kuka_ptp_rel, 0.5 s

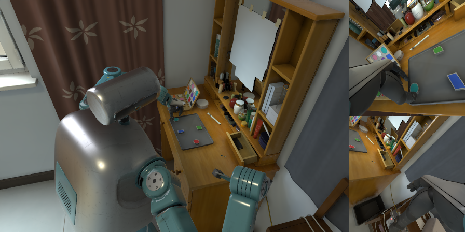R joints -40 66 110 135 102 -99 22, 332 -436 226, 0 0 -100, 100 0 0, 96, tips 15 -12 123, 21 106 124, 4 106 125. L joints 106 50 -93 123 49 -78 79, 565 187 39, 0 0 -100, -100 -3 0, 21, tips 15 -22 124, 15 -72 125, 6 -44 74. Torso joints 120. Base. Camera -105 -576 877, 50 58 -64, 76 -65 0

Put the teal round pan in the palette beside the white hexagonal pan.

L: PTP_REL {A1 -1.69, A2 -0.33, A3 -0.64, A4 -0.17, A5 -2.29, A6 0.45, A7 1.24}
L: GRIP(21.2)
